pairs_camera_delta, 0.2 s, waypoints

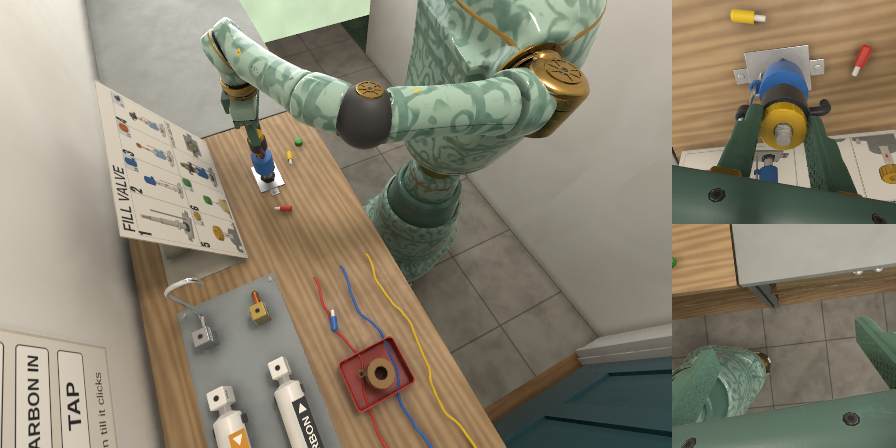R -31 -665 840, -40 59 70, -50 -78 37, 110. L -189 -212 732, 0 46 89, 9 88 -46, 34. Base. Camera 725, 1 -47 -88

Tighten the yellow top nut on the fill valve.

R: position x=+0 y=+0 z=+0 | L: position x=-1 y=-2 z=+0 rotation rx=+0.1 ry=+12.8 rz=+24.9 grip=-10 | base forward=+0 left=+0 turn_left=+0.0
